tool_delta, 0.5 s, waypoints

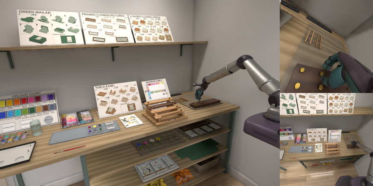R 562 505 1464, 1 100 0, -7 0 100, 24, tips 15 27 124, 24 67 126, 7 67 125, -10 40 66, -21 39 59. Base. Camera 580, -1 27 96, 100 4 0

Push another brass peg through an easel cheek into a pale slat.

R499502522t500500500i500500500m500501500r500500500l499500500 B500500500
